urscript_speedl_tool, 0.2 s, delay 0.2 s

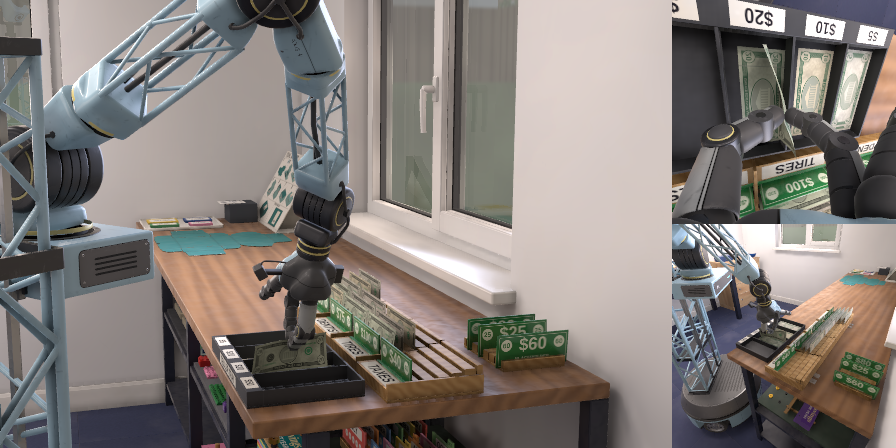R -80 464 1636, -21 94 29, -28 -34 90, 0, tips 0 -12 175, 30 125 157, 0 11 177, -30 125 157. Base. Camera 539, 0 15 99, 100 0 0

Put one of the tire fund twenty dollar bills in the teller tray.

speedl(in_tool([-0.002, -0.033, -0.005, -0.11, 0.00, -0.02]), a=5)
rq_move(255)
set_thumb([0.000, 0.000, 0.000])
set_index([0.000, 0.000, 0.000])
set_middle([0.000, 0.000, 0.000])
set_ring([0.000, 0.000, 0.000])
set_base([0.000, 0.000, 0.00])
